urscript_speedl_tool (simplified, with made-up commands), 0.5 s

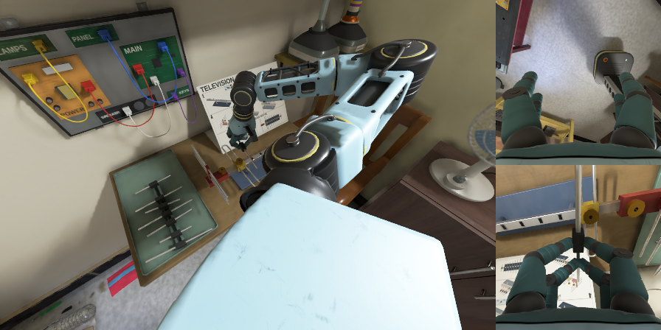R -27 448 460, -9 98 16, -90 -1 -45, 9, tips 19 -13 129, 19 13 130, -19 5 130, -19 -4 130. L -410 304 -374, 0 100 0, 41 0 91, 112, tips 19 66 131, 19 -66 131, -19 -66 131, -19 66 131. Base. Head -66 52. Camera 1416, 0 79 62, 100 0 0

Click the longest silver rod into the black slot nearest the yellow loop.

right: speedl(in_tool([0.019, -0.035, 0.060, -0.03, -0.03, -0.15]), a=5)
right: rq_move(255)
right: set_thumb([0.000, 0.000, 0.000])
right: set_index([0.000, 0.000, 0.000])
right: set_middle([0.000, 0.000, 0.000])
right: set_ring([0.000, 0.000, 0.000])
left: speedl(in_tool([-0.001, 0.000, 0.000, 0.00, 0.00, 0.00]), a=5)
left: rq_move(0)
left: set_thumb([0.000, 0.000, 0.000])
left: set_index([0.000, 0.000, 0.000])
left: set_middle([0.000, 0.000, 0.000])
left: set_ring([0.000, 0.000, 0.000])
set_base([0.000, 0.000, 0.000])
set_head([0.00, 0.00])
